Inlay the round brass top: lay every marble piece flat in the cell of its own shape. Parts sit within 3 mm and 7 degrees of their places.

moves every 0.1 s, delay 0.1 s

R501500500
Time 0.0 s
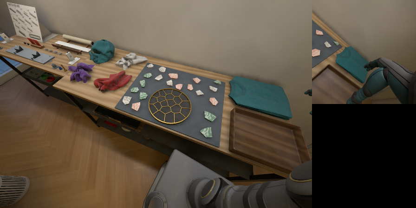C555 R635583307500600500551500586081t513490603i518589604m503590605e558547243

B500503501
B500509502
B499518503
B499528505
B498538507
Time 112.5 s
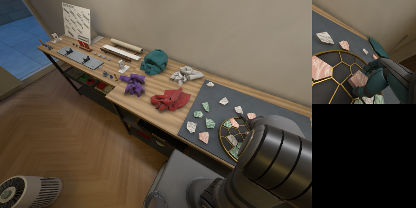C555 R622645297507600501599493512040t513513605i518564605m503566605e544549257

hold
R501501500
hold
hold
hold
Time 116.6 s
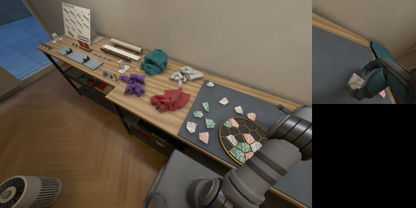C555 R675649312500600500598500518052t513506605i518571605m503572605e585571272

hold
R500500500
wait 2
R500505500
R499509500
R499510500
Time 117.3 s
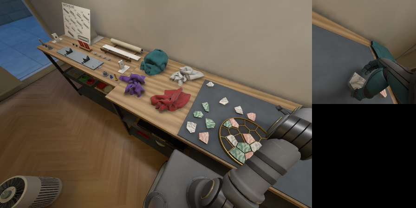C555 R675651312500600500598500517052t513506605i518571605m503572605e586572273

R500507500t500502500i500497500m500497500
Rt500508500i500491500m500491500
R500501500t500511500i500488500m500488500
Rt500511500i500489500m500489500
Rt500506500i500495500m500497500
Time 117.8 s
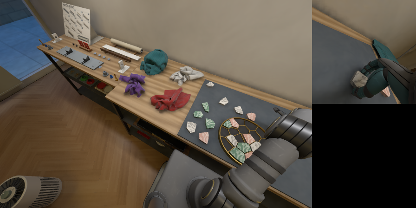C555 R675653312500600500598500517037t513513605i518562605m503564606e586573273

Rt500501499i500499500
Rt500506499i500498500m500498499
Rt501510498i499495499m500496498
R500499500t501512498i499494498
R500491500t500513498i500493498m501494498
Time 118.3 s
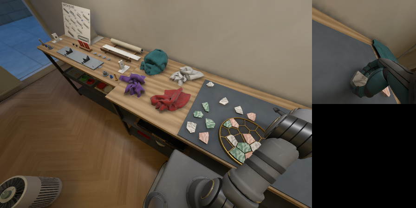C555 R675653312500600500598500517035t513514604i517560605m503563605e586573273

R498482499500498500500
R487476497500490500500i500493499
R472475493500481501500m500494499
R458478490500472501500
R449482488500466500500
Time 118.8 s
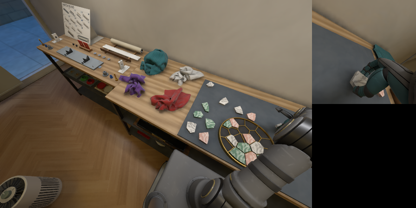C555 R666644310499600500593500537035t513514604i518560605m504563605e582562263

R445486487500463500500
R444488487500461500500
R444491488500461500500
R444493488500461500500
R444495488500461501500
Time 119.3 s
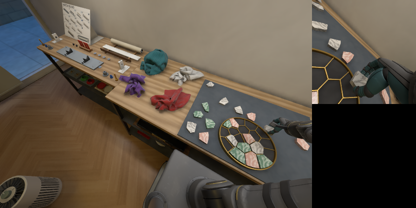C555 R640639304501600500556500583035t513514604i518560605m503563605e575552240

R445497488500461501500
R446500488501462501500
R448503489501464501500
R455506490500469501500
R464509492500474501500
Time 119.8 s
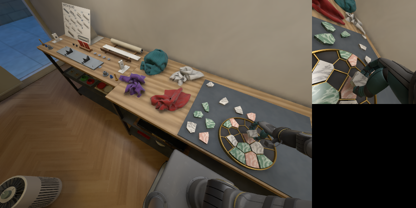C555 R616640299501600500501500600035t513514604i518560605m503563605e568549233

R476512495500483502500
R487513497500491502500
R495512499500496501500
R499510500
hold
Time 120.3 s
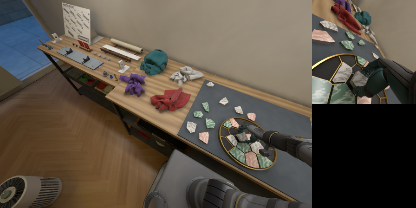C555 R610645297500600500485500599035t513514604i518560605m503563605e571550231

hold
hold
R499500503494499499500
R499501504488498499500
R499503504489498499500
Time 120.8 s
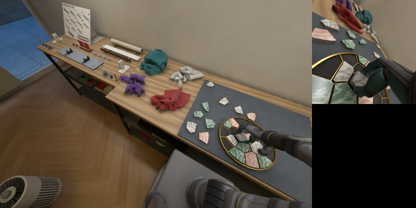C555 R609646298501600491483509598035t513514604i518560605m503563605e572550233

R500506502
R501506501
R500505500
R500503501
R500502501
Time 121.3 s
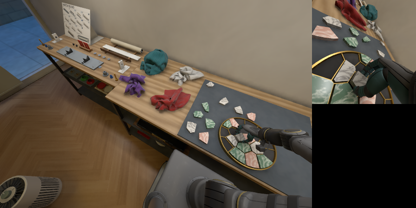C555 R609648298501599489483511598035t513514604i518560605m503563605e574551234

R501501501
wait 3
R500500500t501506499i500496499m500497499
Rt500501500i500499500m500499500
Rt500499500i500501500m500501500
Rt500499500i500502500m500502500
Rt500498500i500503500m500503500
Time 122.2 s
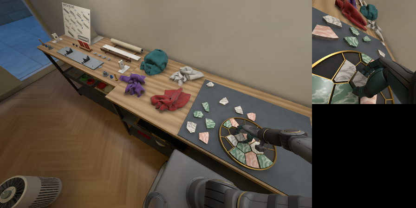C555 R609649298501599489483511598038t513512605i518561605m503564606e574551234

Rt500497500i500503500m500503500
Rt500499500i500505500
hold
R499495501500498500500t500501500
R496487503500494500500
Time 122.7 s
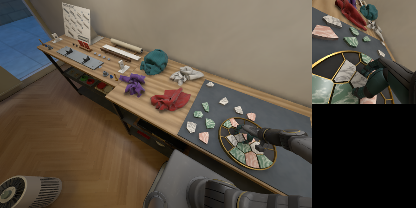C555 R609648298501599489482511598044t513511604i518567605m503567606e574551234

R491481507501485501500t500496500i500506500m500505500
R483481512502475503500t500490500i500511500m500511500
R477485516502466504500t500489500i500511500m500511500
R473490519502461504500
R472494519502459504500
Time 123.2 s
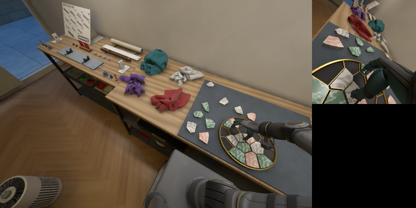C555 R602641303502600491450508586062t513502605i518577605m503577606e577552235

R472496519502459504500
R472498519502460504500
R472501519503460503500
R472503519503460502500
R473505519503460502500
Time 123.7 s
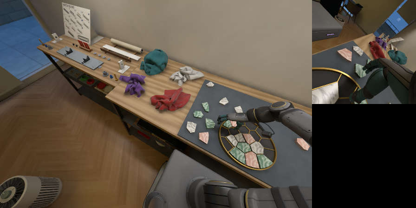C555 R588641313501600496405502531067t513499604i518579605m503578606e589560243

R475508518502464502500
R479511515502469501500
R484513511502477500500
R490515507501485500500
R495515503501492500500
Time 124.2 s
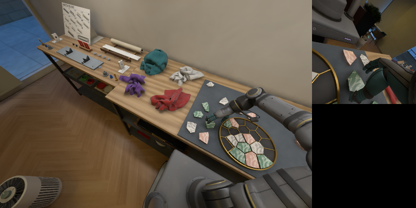C555 R579645319500600500401500487067t513499604i518579605m503578606e594569255

R498513501
R500508500
R500504500
hold
hold
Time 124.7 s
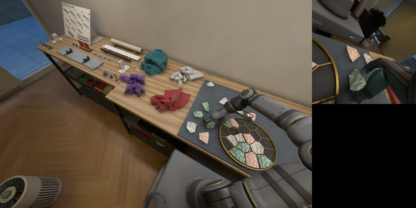C555 R578650320500600500402500482067t513499604i518579605m503578606e595571257

hold
R500504500
R500509500
R500510500
R501508500t500503500i500497500m500498500
Rt500508500i500492500m500492500
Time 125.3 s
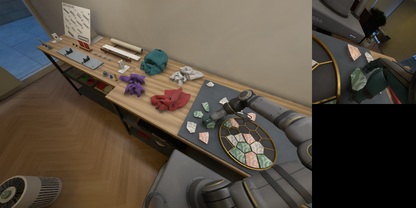C555 R578653320500600500402500483067t513499604i518579605m503578606e596572257

Rt500512500i500488500m500488500
Rt500512500i500489500m500488500
Rt500501500i500501500m500502499
Rt500503500i499499500m500504499
Rt501508500i499496500m500503499
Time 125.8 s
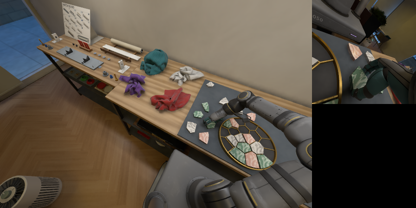C555 R578653320500600500402500483051t513507605i518572606m503569605e596572257

hold
R500498500t501510499i500491499m500496500
R500492500m500496500
R501484500500501500500t500510499i500490499m500496500
R505476499500505500500m500497500
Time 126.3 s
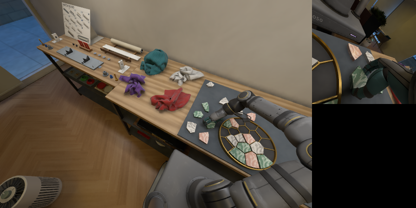C555 R578651320500600500401500483048t513509604i518571605m503568605e595571257

R510473499500511500500t500511499
R521476498500522501500t501511499
R530481498500532501500
R537487497499538500500
R538490497500540500500
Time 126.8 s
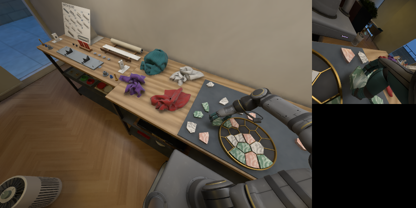C555 R588641319500600500402500520047t512509604i518571605m503568605e593565248

R539492497500541500500
R539493497500541500500
R539495497500541500500
R538497498500541500500
R539498497500541500500
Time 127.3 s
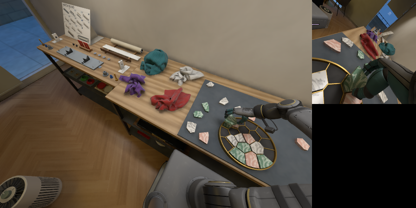C555 R606638318500600500436500576047t512509604i518571605m503568605e588559239

R539499497500541500500
R539500497500541499500
R538501498500541499500
R537503498500540499500
R534505498500537500500
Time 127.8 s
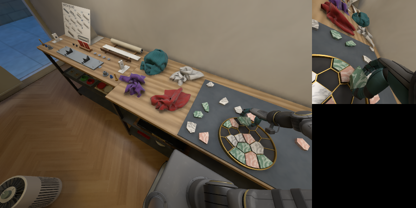C555 R622639317500600500490500600047t512509604i518571605m503568605e582555239

R529507498500531500500
R524510499500525500500
R515512499500516499500
R508513500500509499500
R503511500
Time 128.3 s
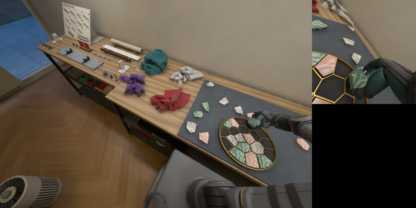C555 R634644316500600500533500595047t512509604i518571605m503568605e582555242

R501509500
R500506500
hold
hold
hold
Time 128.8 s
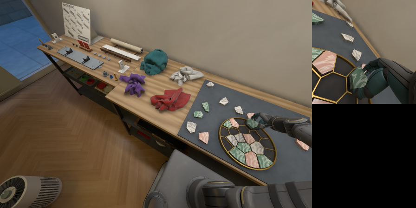C555 R634646316500600500533500594047t512509604i518571605m503568605e583556242

R500500500501501496500
R500501499502502493500
R500504499502502494500
R500506500
R500507500
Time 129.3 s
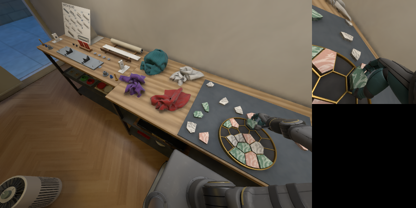C555 R634648316507600502535496594047t512509604i518571605m503568605e583556241

R500506500
R500504500
R500503500
hold
Rt502511499
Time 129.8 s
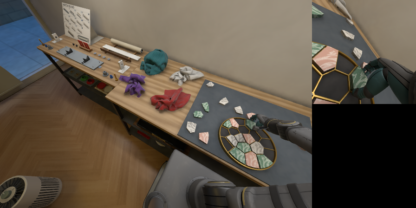C555 R634650316506600502535496594047t512509604i518571605m503568605e584557241

hold
hold
Rt501506500i500495500m500499500
Rt499500500i500499500m500501500
Rt499499500i500501500
Rt499499500i500502500m500502500
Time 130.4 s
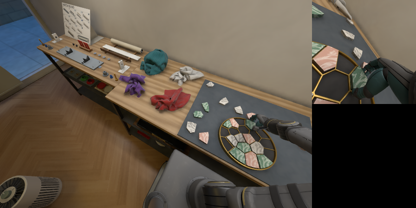C555 R634650316506600502535496594049t513508605i518571605m503568605e584557241

Rt500498500i500502500m500503500
Rt500497500i500503500m500503500
Ri500502500m500503500
Ri500501500m500503500
R500495501500501500500
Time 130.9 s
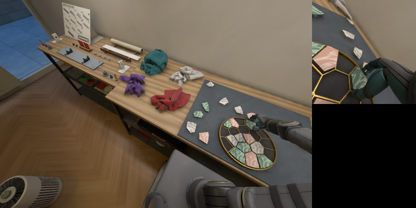C555 R634650316507600502535496594056t512505605i518574605m503573605e584557241

R500487503500503500500i500499500
R499483507500510501500t500503500i500498500m500499500
R497484514500518502500t501507500i500495500m500497500
R496487520501525502500t500502500i500498500m500499500e470491532
R496490522501527502500t500499500i500501500e469495536
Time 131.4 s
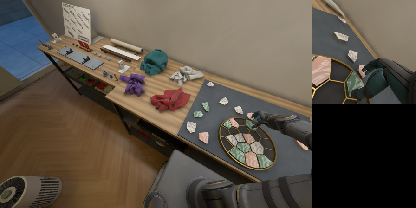C555 R633644320505600501553497585050t513509605i518571605m503572605e575553249

R497493522501527501500i500502500e469499537
R496495522501527501500e469503538
R496497525501531502500e468508542
R496498528500536502500e467515547
R495501530500539501500e469523549
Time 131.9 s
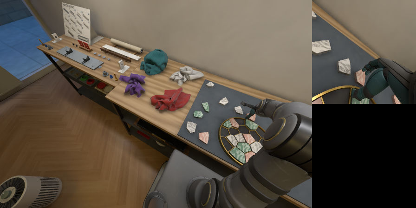C555 R631642332501600500589499546054t513506605i518573605m503572605e562555267

R495503531500539500500
R495507527500535501500
R495510523500529501500
R497513515500520501500
R498515509500512500500
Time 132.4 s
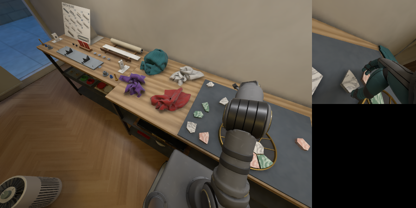C555 R629646343500600500600500500054t513506605i518573605m503572605e555568284

R500514504500506500500
R500512501
hold
hold
hold
